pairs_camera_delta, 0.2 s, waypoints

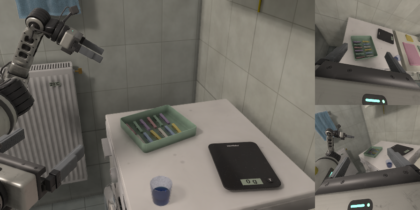R -188 67 514, 32 -38 87, 94 21 -26, 110. L -192 -166 997, 84 45 30, 14 37 -92, 110. Camera 625, 0 -88 -47

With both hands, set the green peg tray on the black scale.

R: position x=+0 y=+9 z=+5 | L: position x=+0 y=+9 z=+5
